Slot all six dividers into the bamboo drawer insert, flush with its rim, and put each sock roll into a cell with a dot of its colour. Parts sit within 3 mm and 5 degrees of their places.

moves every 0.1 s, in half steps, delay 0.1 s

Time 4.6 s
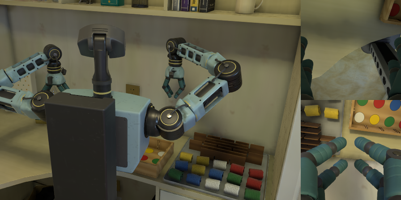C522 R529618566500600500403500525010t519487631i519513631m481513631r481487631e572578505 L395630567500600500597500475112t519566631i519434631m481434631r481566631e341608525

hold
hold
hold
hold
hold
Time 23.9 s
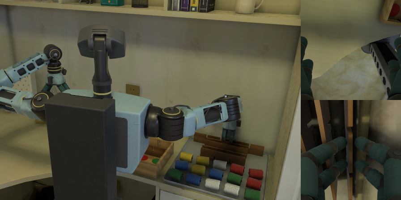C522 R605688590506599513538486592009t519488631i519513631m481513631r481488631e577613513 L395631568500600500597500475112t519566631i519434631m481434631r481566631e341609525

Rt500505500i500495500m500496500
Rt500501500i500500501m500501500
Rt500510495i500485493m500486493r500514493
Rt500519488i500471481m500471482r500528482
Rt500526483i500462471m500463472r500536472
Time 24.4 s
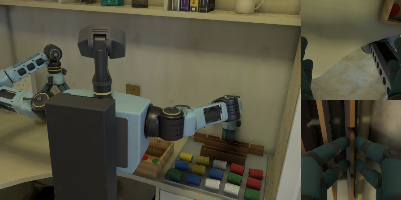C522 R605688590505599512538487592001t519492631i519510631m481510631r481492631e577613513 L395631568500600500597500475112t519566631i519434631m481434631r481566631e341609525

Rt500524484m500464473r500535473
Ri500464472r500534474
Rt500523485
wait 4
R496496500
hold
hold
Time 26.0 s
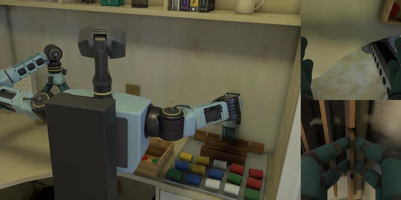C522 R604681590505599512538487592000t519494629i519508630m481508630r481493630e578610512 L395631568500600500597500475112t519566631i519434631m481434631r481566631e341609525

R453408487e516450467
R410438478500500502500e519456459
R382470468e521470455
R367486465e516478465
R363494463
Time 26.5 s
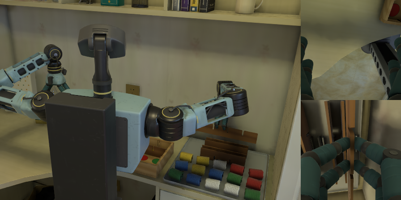C522 R587668586506599513538486592000t519494629i519508630m481508630r481493630e582602503 L395631568500600500597500475112t519566631i519434631m481434631r481566631e341608525

R361498465498500504500
R359498465
R361498465
R361496463t500523486i500463471e491482513
R361496463498500504500
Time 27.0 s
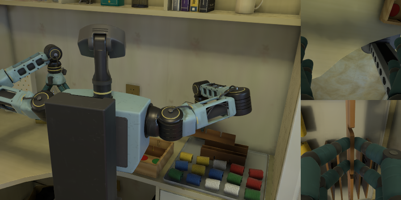C522 R559668580505599512538487592000t519494630i519508630m481508630r481493630e582599502 L395631568500600500597500475112t519566631i519434631m481434631r481566631e341608525

R359498463
R361498463
R361498465
R361498465e461480555
R361498465498500504500e454478559
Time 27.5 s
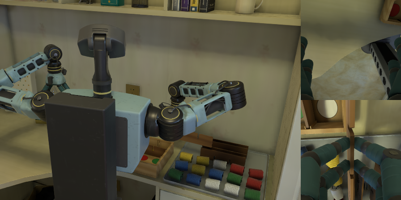C522 R530667573504599512538488592000t519494630i519508630m481508630r481493630e577596510 L395631568500600500597500475112t519566631i519434631m481434631r481566631e341608525

R361498463
R361498463
R361498463
R361498463e424486567
R361498463498500504500e414486566
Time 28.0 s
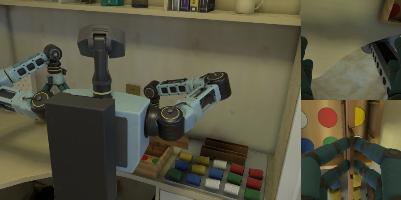C522 R501667566503599511538488592000t519494630i519508630m481508630r481493630e564592523 L395631568500600500597500475112t519566631i519434631m481434631r481566631e341608525

R365498465e410488560
R374498466
R400504472
R431510480
R461516489
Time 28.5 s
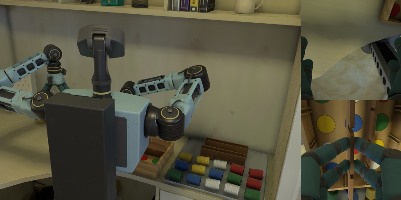C522 R479667561502599511539489592000t519494630i519508630m481508630r481493630e549590533 L395631568500600500597500475112t519566631i519434631m481434631r481566631e341608525

R482518493t500522487i500463470
R494514494
hold
hold
R500500498500498502500
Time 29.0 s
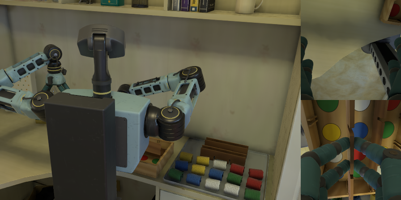C522 R475670560502599511539490592000t519494630i519508630m481508630r481493630e545592535 L395631568500600500597500475112t519566631i519434631m481434631r481566631e341608525

hold
hold
hold
R504502494502500498500
R503508492504500498500
R503514492
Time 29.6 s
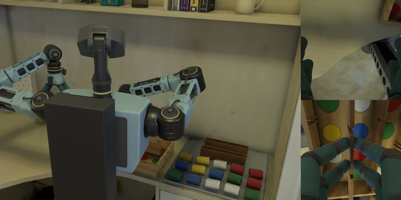C522 R475670559501599511538489592000t519494630i519508630m481508630r481493630e545592535 L395631568500600500597500475112t519566631i519434631m481434631r481566631e341608525

R504516494504500500500
R506514494
R508508495
R508506495500500500500
R504508498498500498500
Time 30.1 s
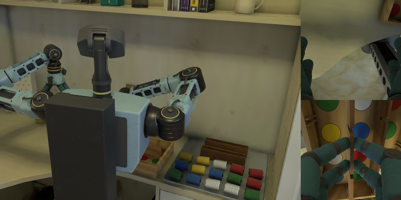C522 R476673559502599513538487592000t519494630i519508630m481508630r481493630e545593535 L395631568500600500597500475112t519566631i519434631m481434631r481566631e341608525

R500512498498500494500
R498516500497500492500
R496524498
R498530498
R498540498e487516509
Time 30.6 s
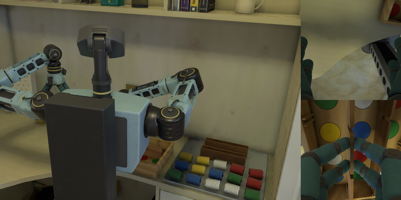C522 R476677559505599511538488592000t519494630i519508630m481508630r481493630e542595537 L395631568500600500597500475112t519566631i519434631m481434631r481566631e341608525

R500546500e487520509
R500550498e487522509
R500546498
R500532498
R500516498
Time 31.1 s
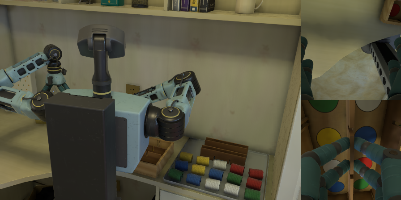C522 R475687559505599511538488592000t519494630i519508630m481508630r481493630e540599539 L395631568500600500597500475112t519566631i519434631m481434631r481566631e341608525

hold
hold
Rt500517491i500470479m500471481r500527483
Rt500506497i500489494m500489495r500510495
Rt500499500i500501500m500501500r500499500
Rt500497500i500503500m500503500r500497500
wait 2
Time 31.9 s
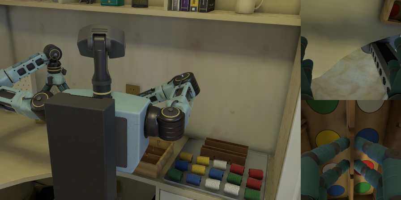C522 R475688559505599511537488592004t519491630i519511631m481511630r481491630e540600539 L395631568500600500597500475112t519566631i519434631m481434631r481566631e341608525

R502496498
R502478498
R506456498
R530440498
R560436496t500499500r500499500
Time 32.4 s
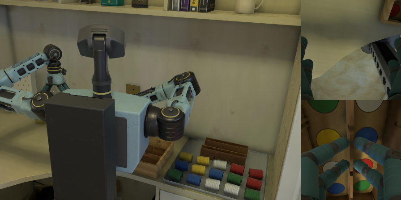C522 R476684559505599511538487592005t519490630i519511630m481511630r481490630e542597538 L395631568500600500597500475112t519566631i519434631m481434631r481566631e341608525

R594456496t500498501i500501501m500501501r500498501e585468454
R618478496t500498501r500498501e597480444
R632496495t500498501m500501501r500498501e604490433
R636502493i500501500m500501500e603500423
R638504493e599506415
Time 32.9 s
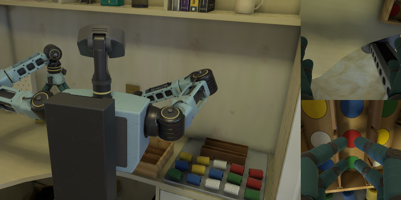C522 R497677559505599512538487592008t519488631i519512631m481512631r481488631e562593525 L395631568500600500597500475112t519566631i519434631m481434631r481566631e341608525

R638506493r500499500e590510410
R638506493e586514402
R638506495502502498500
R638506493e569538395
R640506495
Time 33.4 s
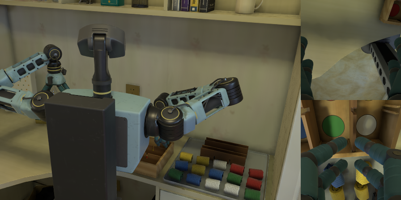C522 R525678558505599512538487592009t519488631i519513631m481513631r481487631e580597505 L395631568500600500597500475112t519566631i519434631m481434631r481566631e341608525

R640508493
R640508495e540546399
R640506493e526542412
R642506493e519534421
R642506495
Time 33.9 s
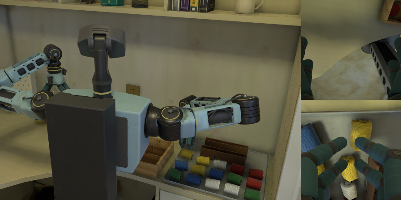C522 R554679557504599512538487591009t519487631i519513631m481513631r481487631e588606484 L395631568500600500597500475112t519566631i519434631m481434631r481566631e341608525

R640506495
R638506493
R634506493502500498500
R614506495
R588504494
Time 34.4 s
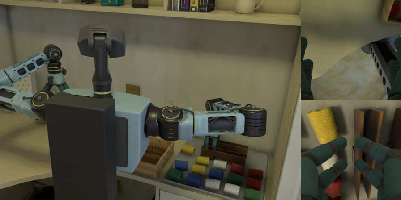C522 R582680556504599513538487591009t519487631i519513631m481513631r481487631e589609475 L395631568500600500597500475112t519566631i519434631m481434631r481566631e341608525

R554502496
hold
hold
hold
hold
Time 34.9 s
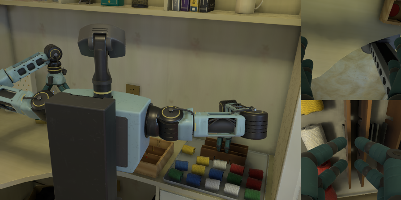C522 R591681556505599513538486591009t519487631i519513631m481513631r481487631e589610474 L395631568500600500597500475112t519566631i519434631m481434631r481566631e341608525

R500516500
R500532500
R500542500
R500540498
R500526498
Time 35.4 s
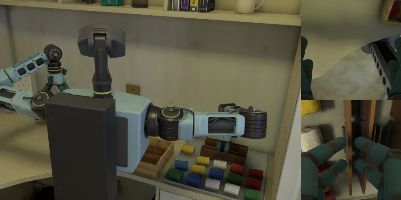C522 R591687556505599513538486591009t519487631i519513631m481513631r481487631e589610476 L395631568500600500597500475112t519566631i519434631m481434631r481566631e341608525

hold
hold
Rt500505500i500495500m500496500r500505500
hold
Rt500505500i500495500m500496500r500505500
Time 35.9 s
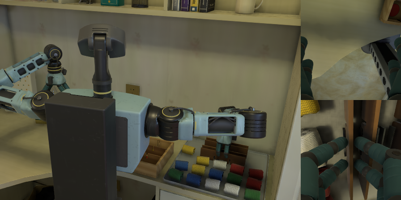C522 R591688556505599513538486591004t519491631i519510631m481511631r481490631e589610476 L395631568500600500597500475112t519566631i519434631m481434631r481566631e341608525

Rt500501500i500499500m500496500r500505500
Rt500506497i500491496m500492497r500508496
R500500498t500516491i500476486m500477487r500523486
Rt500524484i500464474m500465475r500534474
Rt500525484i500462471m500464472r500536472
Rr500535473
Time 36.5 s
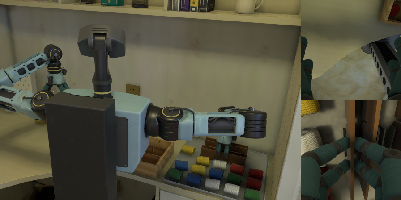C522 R591689556505599513538486591000t519494630i519508631m481508630r481494630e589610476 L395631568500600500597500475112t519566631i519434631m481434631r481566631e341608525

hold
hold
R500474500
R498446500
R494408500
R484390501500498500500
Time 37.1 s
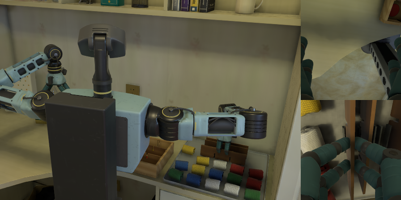C522 R591682556505599513538486591000t519494630i519508631m481508630r481494630e589610474 L395631568500600500597500475112t519566631i519434631m481434631r481566631e341608525

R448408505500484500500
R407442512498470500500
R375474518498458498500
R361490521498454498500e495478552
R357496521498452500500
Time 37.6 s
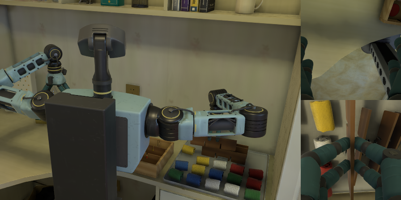C522 R573670559504599513518486597000t519494630i519508631m481508630r481494630e589607478 L395631568500600500597500475112t519566631i519434631m481434631r481566631e341608525

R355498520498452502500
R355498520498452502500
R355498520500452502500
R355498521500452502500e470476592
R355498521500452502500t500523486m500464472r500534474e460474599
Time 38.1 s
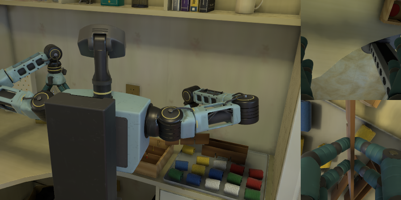C522 R543669564499599513484487598000t519494630i519508631m481508630r481494630e585602495 L395631568500600500597500475112t519566631i519434631m481434631r481566631e341608525

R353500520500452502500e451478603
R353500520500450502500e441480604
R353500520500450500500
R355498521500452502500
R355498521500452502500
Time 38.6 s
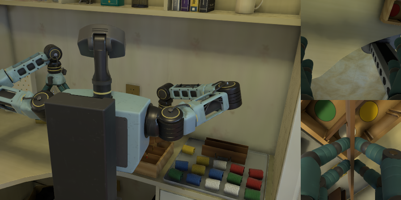C522 R512669569496599511452488587000t519494630i519508631m481508630r481494630e573598516 L395631568500600500597500475112t519566631i519434631m481434631r481566631e341608525

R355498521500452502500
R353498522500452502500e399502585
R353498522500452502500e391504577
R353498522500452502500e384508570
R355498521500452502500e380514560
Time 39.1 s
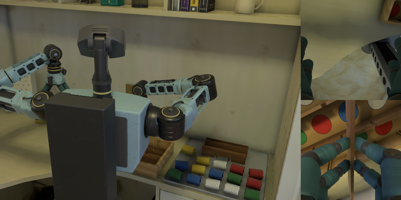C522 R482669574492599507425489565000t519494630i519508631m481508630r481494630e552599534 L395631568500600500597500475112t519566631i519434631m481434631r481566631e341608525

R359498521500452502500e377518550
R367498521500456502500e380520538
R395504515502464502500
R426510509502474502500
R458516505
